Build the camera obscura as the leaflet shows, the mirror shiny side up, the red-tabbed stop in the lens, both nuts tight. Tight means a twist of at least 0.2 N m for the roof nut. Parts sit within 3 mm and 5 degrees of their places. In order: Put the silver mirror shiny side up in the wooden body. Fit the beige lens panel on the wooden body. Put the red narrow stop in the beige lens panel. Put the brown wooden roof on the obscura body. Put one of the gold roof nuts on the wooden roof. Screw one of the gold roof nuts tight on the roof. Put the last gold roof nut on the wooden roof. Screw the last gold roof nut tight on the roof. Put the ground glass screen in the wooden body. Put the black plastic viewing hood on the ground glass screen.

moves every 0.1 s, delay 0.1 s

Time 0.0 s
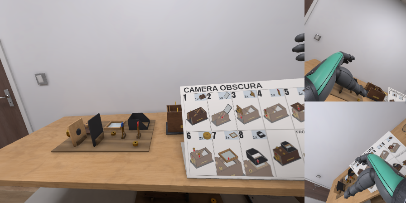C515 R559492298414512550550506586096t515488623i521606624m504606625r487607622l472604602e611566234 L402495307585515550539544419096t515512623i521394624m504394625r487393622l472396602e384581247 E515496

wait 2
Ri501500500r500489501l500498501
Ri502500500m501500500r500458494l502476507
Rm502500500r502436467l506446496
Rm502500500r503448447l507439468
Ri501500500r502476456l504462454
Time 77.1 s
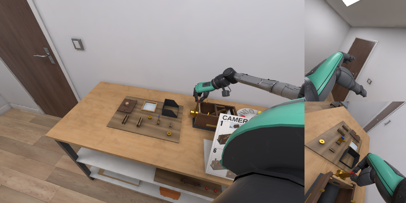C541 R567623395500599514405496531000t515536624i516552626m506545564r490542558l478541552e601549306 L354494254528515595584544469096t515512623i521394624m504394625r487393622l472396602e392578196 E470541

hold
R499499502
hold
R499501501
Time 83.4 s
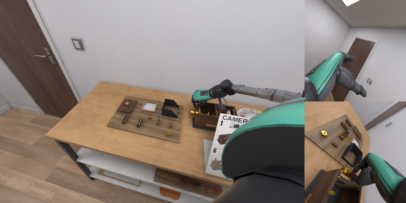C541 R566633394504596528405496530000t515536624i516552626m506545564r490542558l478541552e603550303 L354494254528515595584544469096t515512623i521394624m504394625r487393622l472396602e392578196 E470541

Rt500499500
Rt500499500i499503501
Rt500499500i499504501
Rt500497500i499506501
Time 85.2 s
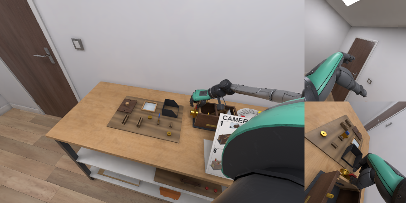C541 R565633394504596528405495530008t515529624i515561626m506544574r490540566l478539559e603550303 L354494254528515595584544469096t515512623i521394624m504394625r487393622l472396602e393578196 E470541

R502486500t501477500i499513500
R502477500500502499500t501474499i500512499
R501473500500504498500
R499478502499509497500t499503500i500503500
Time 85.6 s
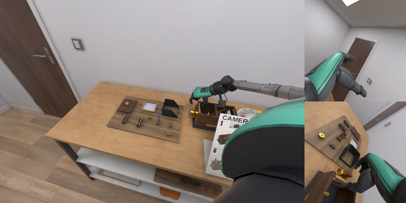C541 R566626394506596527405497531036t516507624i515574625m506544574r490540566l478539559e604546303 L354494254528515595584544469096t515512623i521394624m504394625r487393622l472396602e392578196 E470541

R498488504497514496500t499512500
R498496506498516495500t499513501
R498498506499517494500
R497500505499517493500
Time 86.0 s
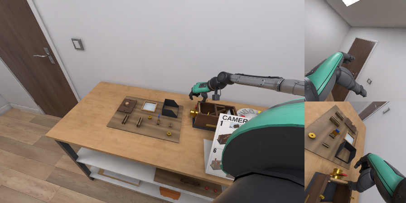C541 R565622396517596522413504550028t515516624i515576626m506544574r490540566l478539559e606542302 L354494254528515595584544469096t515512623i521394624m504394625r487393622l472396602e393578196 E470541

R498502505500517493500
R498503505501518493500t500501500
R498504505501517492500
R498504505502516492500
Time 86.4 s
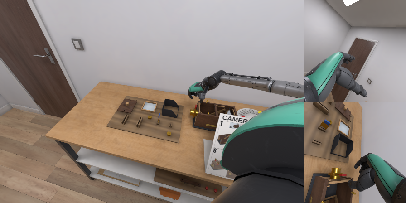C541 R565623398532594516430512570027t515518625i515576626m506544574r490540566l478539559e604544304 L354494254528515595584544469096t515512623i521394624m504394625r487393622l472396602e392578196 E470541

R498504505502515493500
R499503504502511495500
R500502503502507496500
R500501501501504497500
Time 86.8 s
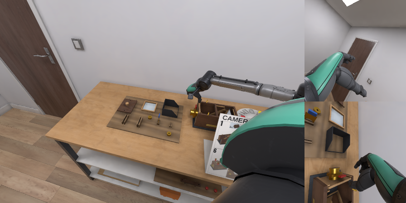C541 R565624399542590511446515583026t515518625i515576626m506544574r490540566l478539559e601550306 L354494254528515595584544469096t515512623i521394624m504394625r487393622l472396602e393578196 E470541

hold
hold
hold
B502502500
B506508500
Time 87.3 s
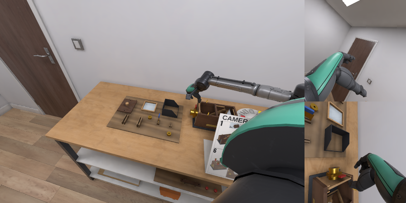C541 R565624400544589510448516584026t515518625i515576626m506544574r490540566l478539559e600551307 L354494254528515595584544469096t515512623i521394624m504394625r487393622l472396602e392578196 E470541

B511515500
B517522500
B523528501
B527534501
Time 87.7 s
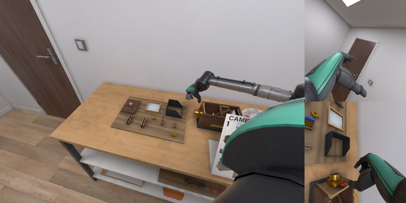C541 R564624400544589510448516584026t515518625i515576626m506544574r490540566l478539559e600551307 L354494254528515595584544469096t515512623i521394624m504394625r487393622l472396602e393578196 E470541

B531540501
B534545500
B537548500
B540551501
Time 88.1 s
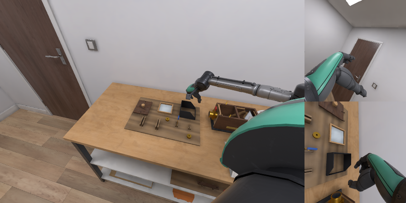C541 R564625399544589510448516584026t515518625i515576626m506544574r490540566l478539559e602551306 L354494254528515595584544469096t515512623i521394624m504394625r487393622l472396602e395578195 E470541

B542554501
B543555501
B543554501
B542553501
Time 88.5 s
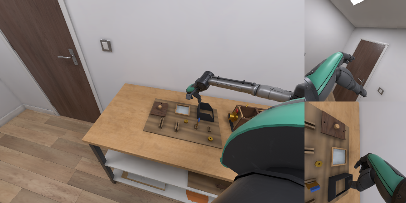C541 R565624400544589510448516584026t515518625i515576626m506544574r490540566l478539559e604551306 L354494254528515595584544469096t515512623i521394624m504394625r487393622l472396602e396578195 E470541

B540552501
B538550501
B535546500
B532541500
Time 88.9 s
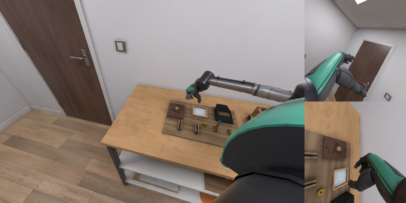C541 R565624400544589510448516584026t515518625i515576626m506544574r490540566l478539559e603551306 L354495254528515595584544469096t515512623i521394624m504394625r487393622l472396602e396578195 E470541

B528536501
B524530501
B518523500
B513516500
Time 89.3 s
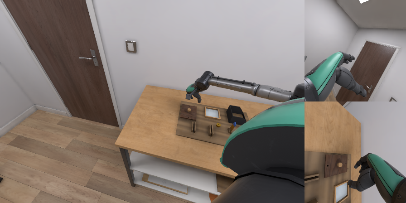C541 R565624399545589510448516584026t515518625i515576626m506544574r490540566l478539559e602551306 L354495254528515595584544469096t515512623i521394624m504394625r487393622l472396602e395578195 E470541

B508510500
hold
hold
hold
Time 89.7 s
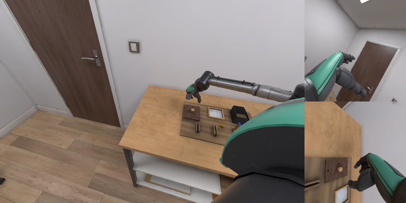C541 R565624400544589510448516584026t515518625i515576626m506544574r490540566l478539559e600551307 L354495254528515595584544469096t515512623i521394624m504394625r487393622l472396602e393578196 E470541

hold
hold
hold
hold
